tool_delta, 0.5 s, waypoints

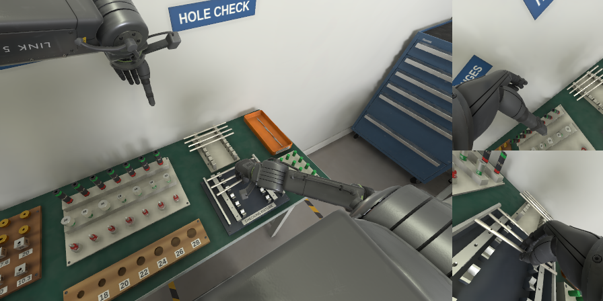R 52 603 349, -4 100 6, -49 -7 87, 4, tips 12 29 105, 20 45 106, 5 47 106, -8 34 52, -18 33 48. L -188 279 401, 0 100 0, 48 0 -88, 81, tips 13 10 103, 18 -89 104, 3 -90 105, -11 -90 102, -24 -88 86. Base. Head -29 52. Camera 1477, 0 79 62, 100 0 0

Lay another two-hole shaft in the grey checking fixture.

R500499503502500502496t501505499i499497499m500498499r500500500l500500500 L500500500 B500500500
